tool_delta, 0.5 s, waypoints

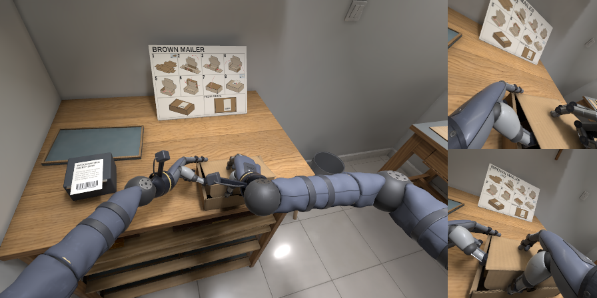R 74 511 404, -22 92 32, 14 -29 95, 72, tips 13 -7 124, 24 76 125, 7 83 125, -10 40 63, -22 40 57. L 3 538 438, 92 36 17, 25 -18 -95, 94, tips 16 7 123, 24 -102 126, 6 -102 125, -10 -40 66, -21 -39 60. Base. Camera 1437, 8 70 71, 99 -11 0

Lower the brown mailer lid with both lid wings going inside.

R496492494522495490520t501496499i500520500m500517500r500500501l500500501 L498501495499500499494t502499500i500500500m500509501r500500498l500500500 B500500500
